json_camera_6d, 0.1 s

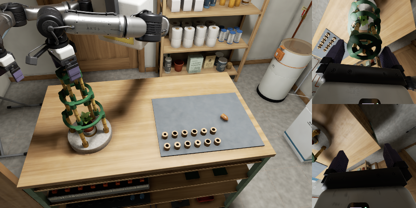R -651 -131 926, -2 68 73, -92 -31 26, 94. L -318 -124 743, -2 69 73, -71 -52 47, 94. Base. Camera 882, 2 -68 -73
{"right": {"position": [-0.651, -0.131, 0.926], "rotation": [-0.401, 0.664, -0.632, -0.916, -0.307, 0.259], "gripper": 0.094}, "left": {"position": [-0.318, -0.124, 0.743], "rotation": [-0.703, 0.507, -0.499, -0.711, -0.523, 0.470], "gripper": 0.094}, "base": [0.000, 0.000, 0.000]}

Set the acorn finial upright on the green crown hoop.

{"right": {"position": [-0.651, -0.131, 0.926], "rotation": [-0.401, 0.663, -0.632, -0.916, -0.306, 0.259], "gripper": 0.094}, "left": {"position": [-0.302, -0.143, 0.726], "rotation": [-0.681, 0.529, -0.505, -0.732, -0.513, 0.448], "gripper": 0.094}, "base": [0.000, 0.000, 0.000]}
